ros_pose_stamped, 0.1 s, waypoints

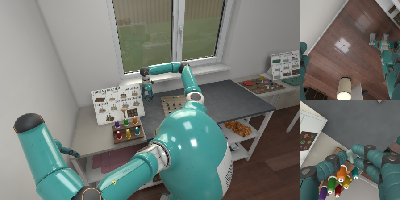R 444 -239 230, -3 0 -100, -100 -2 3, 6, tips 0 -12 145, 12 11 147, -12 10 146. L 316 484 359, 0 0 -100, 0 -100 0, 126, tips 0 75 145, 12 -74 147, -12 -74 147. Base. Camera -195 528 892, 52 -65 -56, -80 -60 -6
right_pose: {position: {x: 0.4441, y: -0.2385, z: 0.2305}, orientation: {x: 0.715, y: -0.699, z: -0.009, w: 0.012}}
right_gripper: {position: 0.0058}
right_thumb: {thumb_x: 0.0000, thumb_y: -0.0124, thumb_z: 0.1448}
right_index: {index_x: 0.0115, index_y: 0.0108, index_z: 0.1465}
right_middle: {middle_x: -0.0115, middle_y: 0.0103, middle_z: 0.1463}
left_pose: {position: {x: 0.3155, y: 0.4839, z: 0.3588}, orientation: {x: -1.000, y: 0.000, z: 0.000, w: 0.000}}
left_gripper: {position: 0.1261}
left_thumb: {thumb_x: 0.0000, thumb_y: 0.0751, thumb_z: 0.1455}
left_index: {index_x: 0.0115, index_y: -0.0741, index_z: 0.1465}
left_middle: {middle_x: -0.0115, middle_y: -0.0741, middle_z: 0.1465}
base: {forward: 0.0000, left: 0.0000, turn_left: 0.000}

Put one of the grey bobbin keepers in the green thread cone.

right_pose: {position: {x: 0.4756, y: -0.1585, z: 0.2576}, orientation: {x: 0.778, y: -0.628, z: -0.014, w: 0.014}}
right_gripper: {position: 0.0000}
right_thumb: {thumb_x: 0.0000, thumb_y: -0.0008, thumb_z: 0.1398}
right_index: {index_x: 0.0115, index_y: 0.0009, index_z: 0.1424}
right_middle: {middle_x: -0.0115, middle_y: 0.0025, middle_z: 0.1431}
left_pose: {position: {x: 0.3153, y: 0.4840, z: 0.3593}, orientation: {x: -1.000, y: 0.000, z: 0.000, w: 0.000}}
base: {forward: 0.0003, left: 0.0003, turn_left: 0.000}
